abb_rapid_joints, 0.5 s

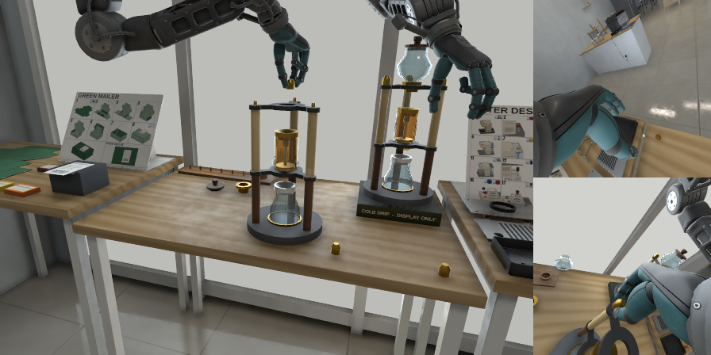R joints -13 4 -63 119 17 -80 -42, 113 161 1113, -1 6 -100, -23 97 6, 14, tips 15 31 124, 24 59 126, 6 60 126, -10 43 55. L joints -5 59 -25 115 23 -51 46, 450 327 1074, 0 -1 -100, -100 1 0, 69, tips 15 -5 125, 24 -89 126, 6 -89 125, -10 -40 66. Torso joints 659. Base. Camera 859 -290 1146, -84 44 -32, 46 89 1
T_ROB_R: MoveAbsJ [-12.9,3.9,-62.6,119.4,17.0,-79.7,-42.0], vmax, fine, tool0;
T_ROB_R: g_MoveTo 13.9;
T_ROB_R: Set_thumb [15.1,30.9,124.5];
T_ROB_R: Set_index [23.7,59.4,125.6];
T_ROB_R: Set_middle [6.3,60.3,125.5];
T_ROB_R: Set_ring [-10.0,43.0,55.4];
T_ROB_L: MoveAbsJ [-5.4,58.8,-24.6,115.2,22.6,-50.6,45.8], vmax, fine, tool0;
T_ROB_L: g_MoveTo 69.4;
T_ROB_L: Set_thumb [15.0,-4.7,124.6];
T_ROB_L: Set_index [24.1,-89.3,125.7];
T_ROB_L: Set_middle [6.3,-88.9,125.3];
T_ROB_L: Set_ring [-9.9,-40.3,66.0];
Set_torso [659.4];
Set_base [0.0,0.0,0.0];

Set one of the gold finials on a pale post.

T_ROB_R: MoveAbsJ [-11.0,2.0,-62.7,115.5,18.9,-78.9,-43.8], vmax, fine, tool0;
T_ROB_R: g_MoveTo 0.1;
T_ROB_R: Set_thumb [16.4,48.0,119.2];
T_ROB_R: Set_index [22.6,50.1,122.3];
T_ROB_R: Set_middle [5.8,51.7,121.9];
T_ROB_R: Set_ring [-10.0,42.9,55.7];
T_ROB_L: MoveAbsJ [-5.4,58.9,-24.6,115.2,22.8,-50.6,45.8], vmax, fine, tool0;
T_ROB_L: g_MoveTo 69.3;
T_ROB_L: Set_thumb [15.1,-4.8,124.6];
T_ROB_L: Set_index [24.0,-89.7,125.6];
T_ROB_L: Set_middle [6.3,-89.4,125.3];
T_ROB_L: Set_ring [-9.9,-40.3,66.1];
Set_base [0.0,0.1,0.0];
